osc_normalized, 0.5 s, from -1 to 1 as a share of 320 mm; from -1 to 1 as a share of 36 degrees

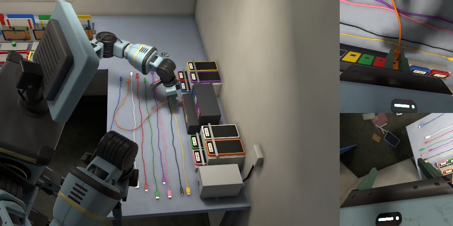R 420 -249 382, 0 0 -100, 0 100 0, 110. L 545 455 50, 25 5 -97, -19 98 0, 15. Base. Camera 523 -656 1184, 0 67 -74, 100 7 7

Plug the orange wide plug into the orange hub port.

[0.000, 0.000, 0.000, 0.000, 0.000, 0.000, -1.00, 0.037, 0.007, 0.001, 0.012, -0.019, 0.001, 1.00, 0.000, 0.000, 0.000]
